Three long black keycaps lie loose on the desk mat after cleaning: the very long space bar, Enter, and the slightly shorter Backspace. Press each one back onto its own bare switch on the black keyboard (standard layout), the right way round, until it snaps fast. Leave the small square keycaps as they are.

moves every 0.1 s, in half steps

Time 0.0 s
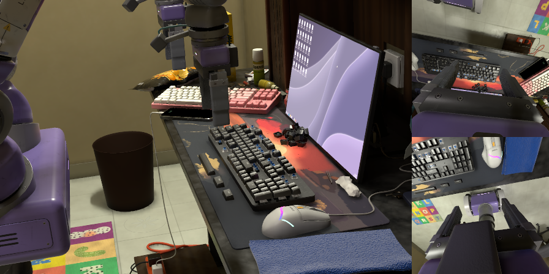C519 R497597546500600500519500402094e449500502 L476590621500600500481500598094e411497606

L500500500500500500460
L502508499500510500460
R501500497 L508520498500526500460
R502500493 L513536494500542500460
R503500489 L517546493500552500460
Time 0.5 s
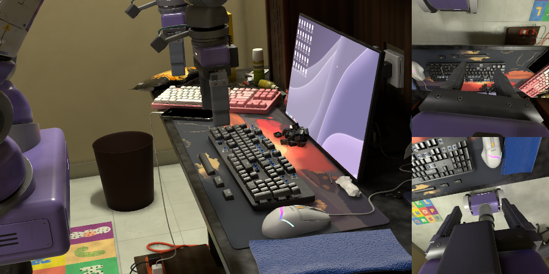C519 R497597545500600500519500402094e449500502 L478595620500600500503500600056e414498607

R502500487 L518556492500560500463
R503500484 L522564491500564500500
R504500480 L524570488500568500500
R504500478 L524572488500572500500
R504500478 L524572490499572498500
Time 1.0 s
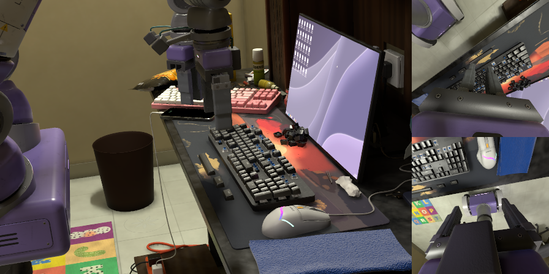C519 R498597540500600500519500402094e449499499 L484613617499600500561501579026e425506611

R504500478 L522572491499570498500
R505500477 L520572491502568499500
R505500477 L517570493502564499500
R504500480 L513566494499556498500
R503500482 L508558498499548498500
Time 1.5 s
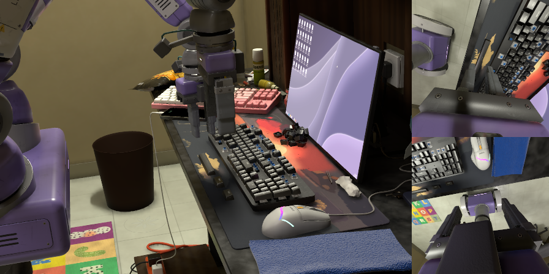C519 R499597534500600500519500402094e449499495 L488632615500600500595500532026e436518616

R503500484 L504550499500534500500
R503500484 L502542499500518500500
R503500489 L502528499500508500500
R502500493 L500514500
hold
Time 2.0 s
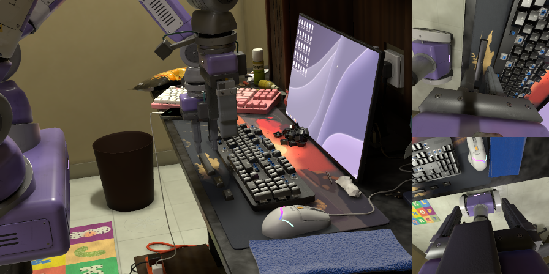C519 R500597531500600500519500402094e449498493 L489640615500600500598500519026e441524618

R499500498
hold
hold
L500502500
L498516501
L497530503
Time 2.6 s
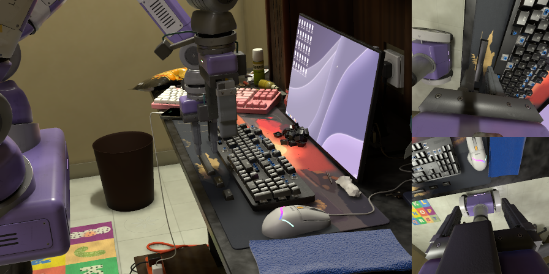C519 R500597531500600500519500402094e449498493 L488642615500600500598500519026e441525618

L497536503
L498532501
L500520500
L500512500
hold
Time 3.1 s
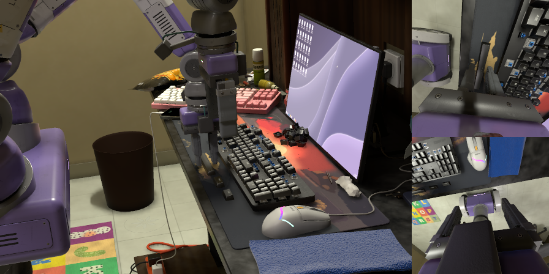C519 R500597531500600500519500402094e449498493 L488648616500600500598500519026e444529618

hold
hold
L500500500500500500485
hold
hold
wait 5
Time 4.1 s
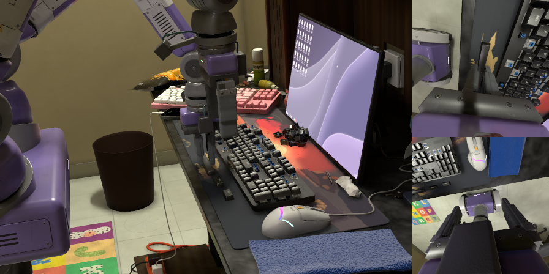C519 R500597531500600500519500402094e449498493 L488648616500600500598500519015e444529618

L500482500
L503462501
L509446508
L516444516500500500500
L532462530
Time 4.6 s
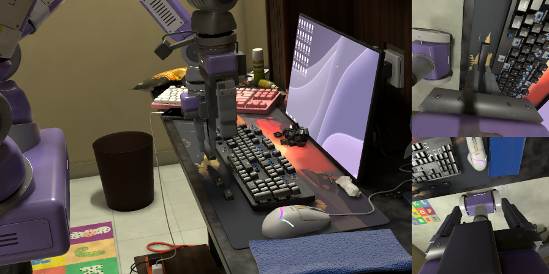C519 R500597531500600500519500402094e449498493 L490638617500600500598500519015e440524619

L545486543500498500500
L542506541
L533512532
L518512517
hold
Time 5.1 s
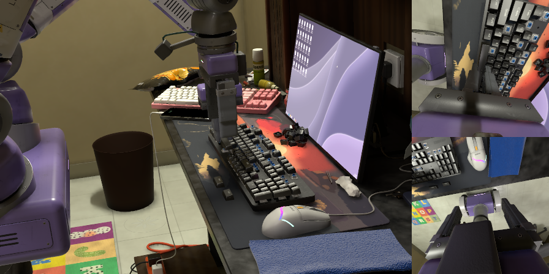C519 R500597531500600500519500402094e449498493 L499638626500600500598500520015e443530621

L502502499
hold
hold
hold
L500506500
L498512501
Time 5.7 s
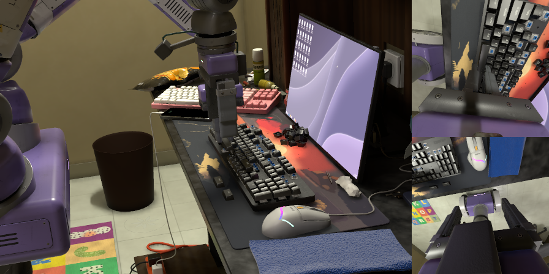C519 R500597531500600500519500402094e449498493 L499639626500600500598500520015e443531621

L498514501
L500510500
hold
hold
L500500500
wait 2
L501498502
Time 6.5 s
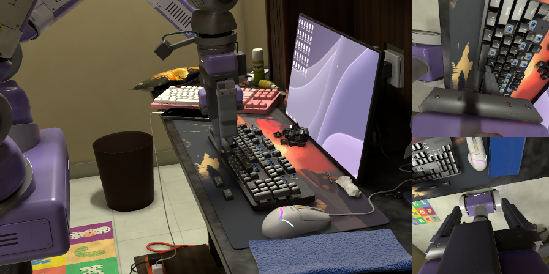C519 R500597531500600500519500402094e449498493 L499641626500600500598500520015e444532621

L501498504
L501500502
L499502498
hold
hold
L500502500
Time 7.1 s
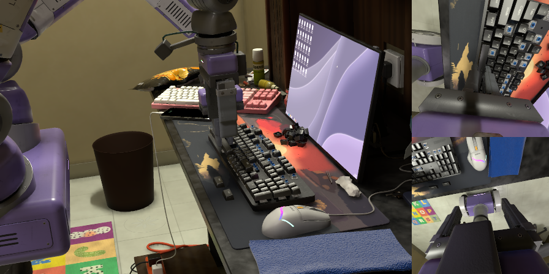C519 R500597531500600500519500402094e449498493 L499641626500600500598500520015e444532621

hold
hold
hold
L500500500500500500510
L500500500500500500503
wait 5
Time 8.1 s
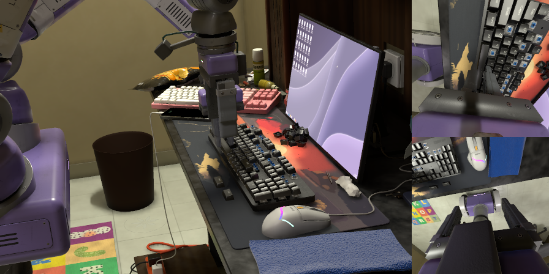C519 R500597531500600500519500402094e449498493 L499641626500600500598500520018e444532621

hold
hold
L500494500503500484500
L502488499506500471482
L499488498505498477500
hold
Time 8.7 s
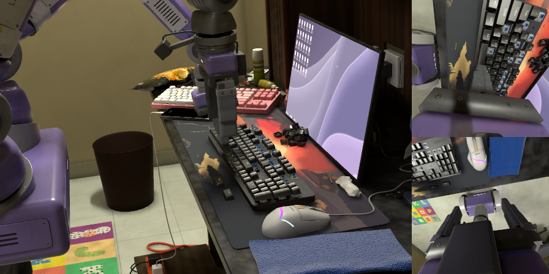C519 R499597531500600500519500402094e449498493 L499640626514599503597486520000e440527621

hold
hold
L498506501
L500512500
L500518500
